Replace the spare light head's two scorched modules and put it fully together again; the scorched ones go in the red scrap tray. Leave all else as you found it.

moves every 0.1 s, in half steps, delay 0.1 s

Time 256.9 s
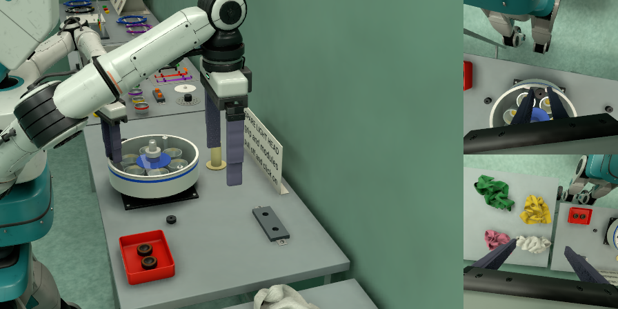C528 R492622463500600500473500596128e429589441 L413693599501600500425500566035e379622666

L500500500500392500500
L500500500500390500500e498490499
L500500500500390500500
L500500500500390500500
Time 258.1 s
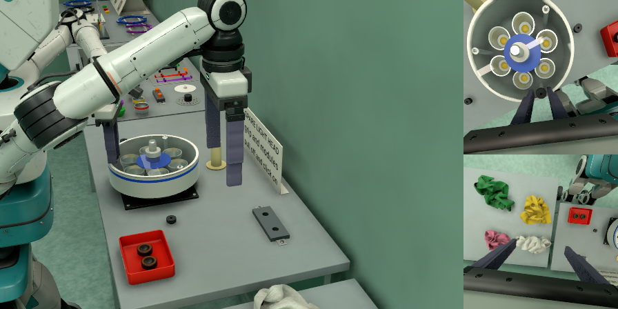C528 R492622463500600500473500596128e429589441 L413693599500600500520500402035e378616664

L500500500500390500500e498490499
L500500500500392500500
L500500500500392500500e497486497
L500500500500394500483
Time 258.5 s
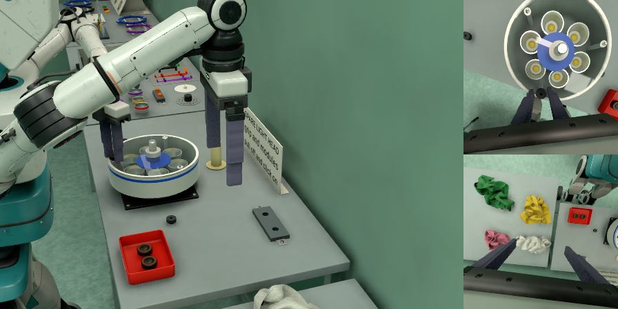C528 R492622463500600500473500596128e429589441 L413693599500600500586500449035e378614664

L500500500500408500500
L500500500500430500500
L500500500500462500500
L500500500500488500500
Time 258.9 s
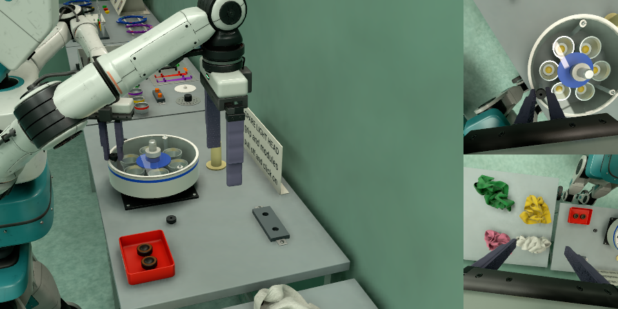C528 R492622463500600500473500596128e429589441 L413693599500600500600500499025e378613664

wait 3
L500500500500500500490
hold
hold
L500500500500528500500e498494499
L500500500500558500500
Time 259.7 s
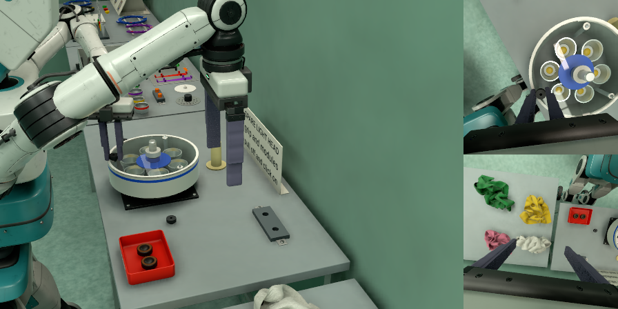C528 R492622463500600500473500596128e429589441 L413693599500600500600500491025e378613664

L500500500500584500500
L498500499500600500500
L498500499500606500500
L497500500500608500500e502506501
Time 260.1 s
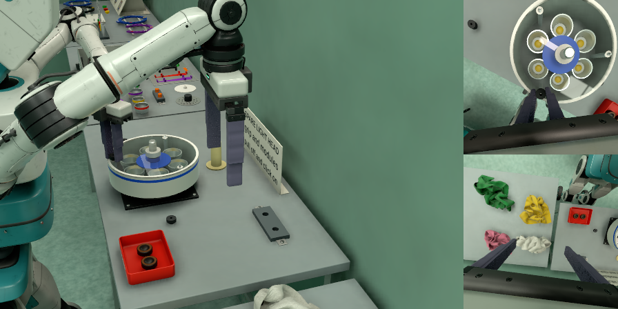C528 R492622463500600500473500596128e429589441 L413693598500600500570500428025e378615664

L497500500500610500500
L497500500500610500500
L497500500500610500500
L496500502500610500500e499506502
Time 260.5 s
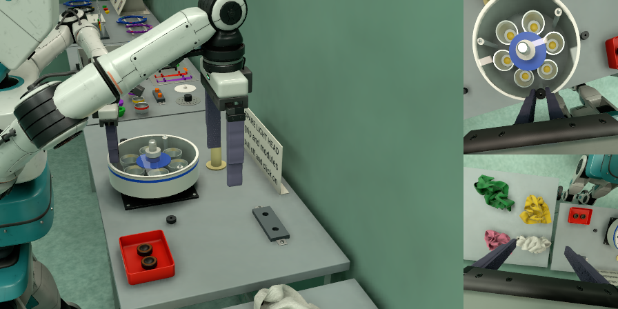C528 R492622463500600500473500596128e429589441 L413693598500600500494500400025e379617665

L497500503500610500500
L497500503500610500500
L497500503500608500500
L497500503500608500500e499506502
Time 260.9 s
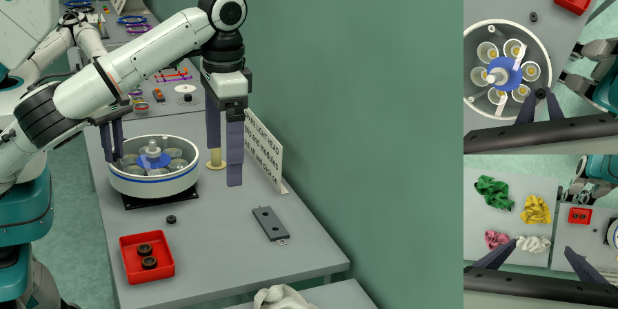C528 R492622463500600500473500596128e429589441 L413693598500600500422500438025e379620665

L497500503500610500500
L499500504500610500500
L499500504501610498500e499508502
L499500504501610498500
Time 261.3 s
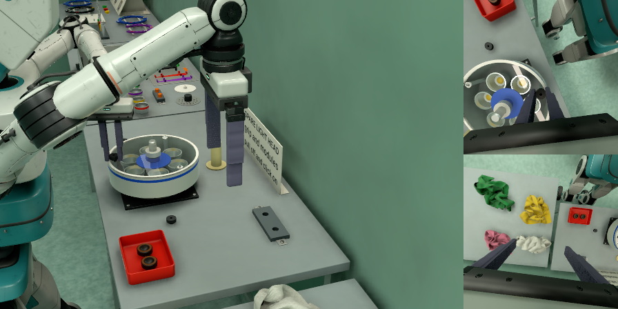C528 R492622463500600500473500596128e429589441 L413693598500600500401500516025e379621665

L499500504501608498500e497502500
L501500506501608498500
L502500504501610498500
L502500504501610498500
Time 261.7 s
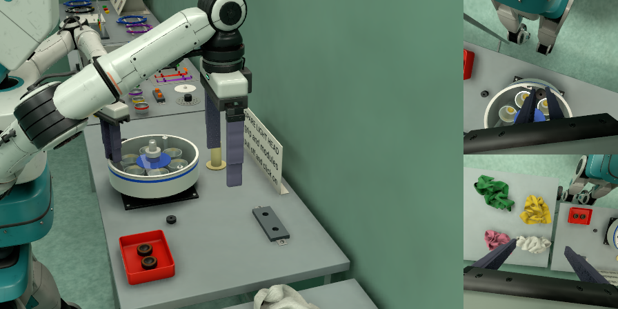C528 R492622463500600500473500596128e429589441 L413693598500600500446500584025e379623666

L502500504500608500500e497504503
L502500504498608499500
L502500501498610499500
L502500501500606500500
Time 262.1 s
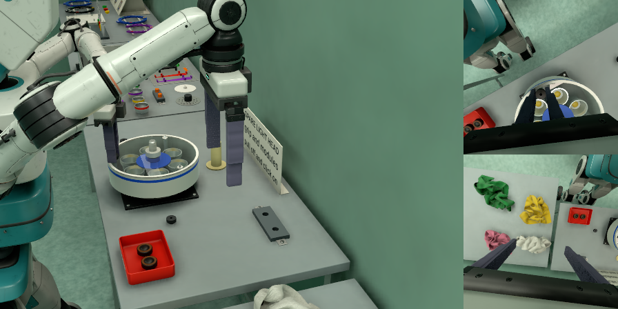C528 R492622463500600500473500596128e429589441 L413693598500600500526500597025e380625666

L502500501498590499500e497502500
L502500501498566499510
L502500501500512500500
L502500501500458500500
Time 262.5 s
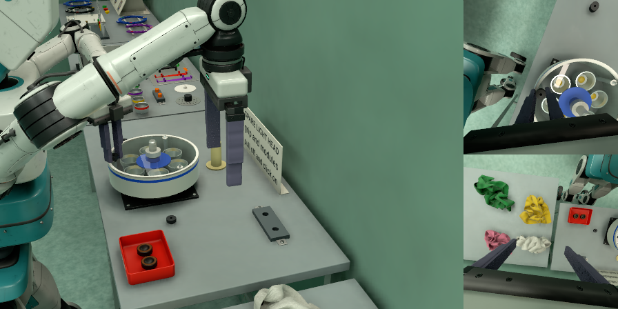C528 R492622463500600500473500596128e429589441 L413693598500600500564500577026e379625666

L502500501500420500500
L500500500500398500500e498490499
L498500499500392500500
L498500499500392500500
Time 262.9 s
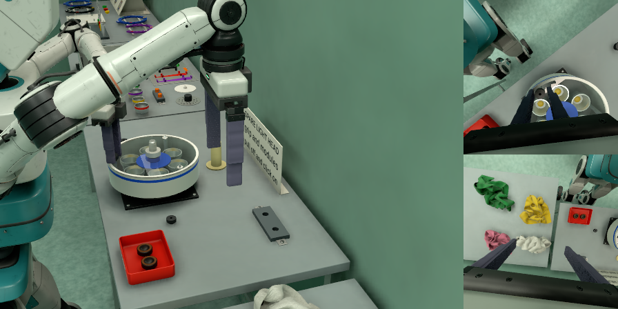C528 R492622463500600500473500596128e429589441 L413693599500600500499500600035e379624666

L500500500500392500500e500494500
L500500500500392500500
L500500500500392500500e498488499
L500500500500392500500
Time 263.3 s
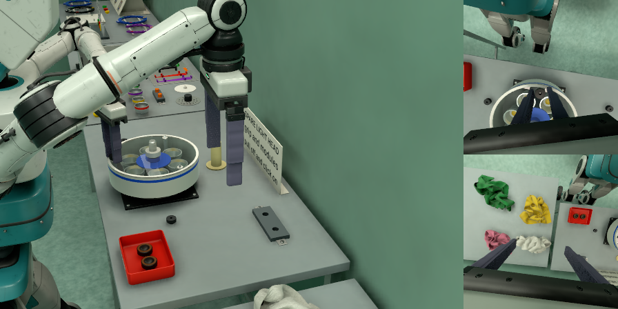C528 R492622463500600500473500596128e429589441 L413693599500600500426500567035e379622666

L500500500500390500500
L500500500498390499500e496492499
L500500500498392499500
L500500500500392500500
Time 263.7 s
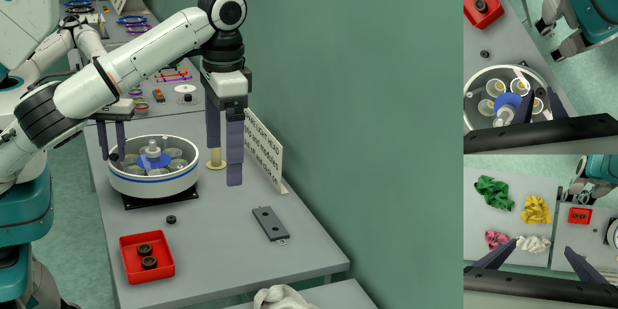C528 R492622463500600500473500596128e429589441 L413693599500600500400500491035e379620665

L500500500500392500500e500488497
L500500500500392500500
L498500499500392500500
L500500500500392500500
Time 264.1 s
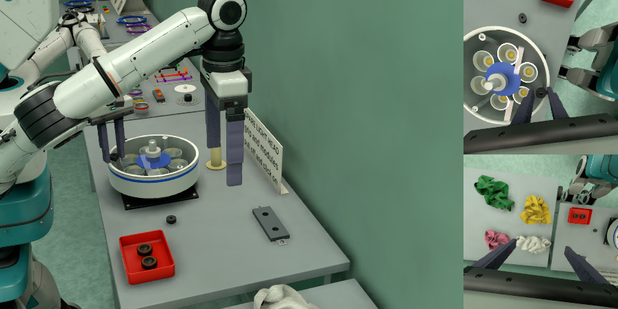C528 R492622463500600500473500596128e429589441 L413693599500600500439500420035e379619665

L500500500500392500500e498490499
L500500500500392500500
L500498500500392500500e497486497
L500500500500390500500
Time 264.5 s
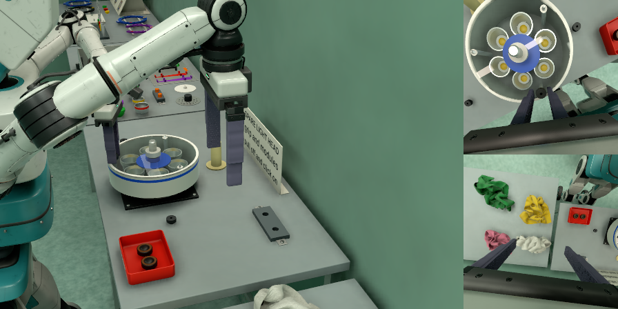C528 R492622463500600500473500596128e429589441 L413693599500600500517500402035e378616665

L500500500500390500500
L500500500500392500500e498488496
L500500500500392500500
L500500500500394500483
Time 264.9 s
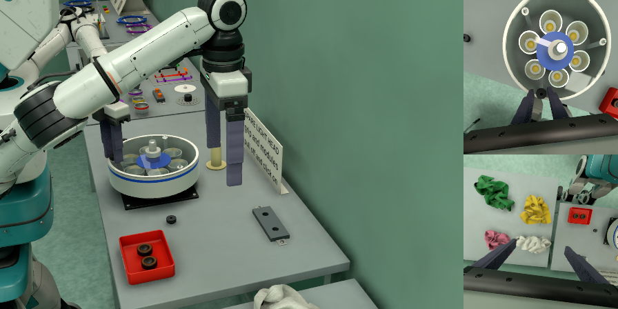C528 R492622463500600500473500596128e429589441 L413693599500600500585500447035e378614664

L500500500500410500500
L500500500500432500500
L500500500500462500500
Le500492497
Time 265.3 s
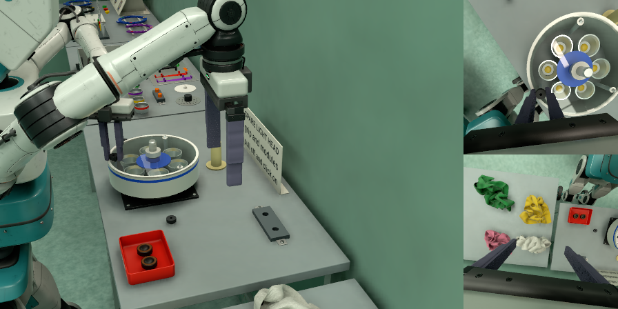C528 R492622463500600500473500596128e429589441 L413693599500600500600500496025e377614664

hold
hold
L500500500500500500490
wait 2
L500500500502526501500
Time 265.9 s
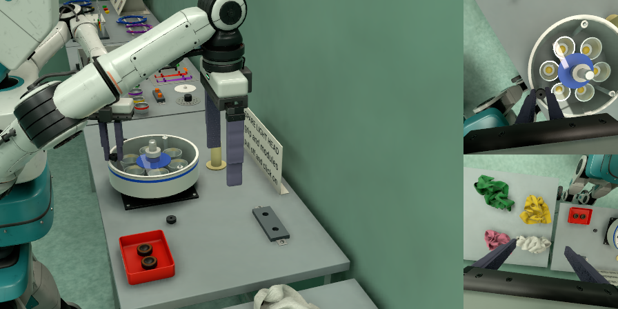C528 R492622463500600500473500596128e429589441 L413693599500600500600500496024e377613664

L500500500502556501500
L498500499500582500500
L498500499500598500500
L497500500500604500500e501504498
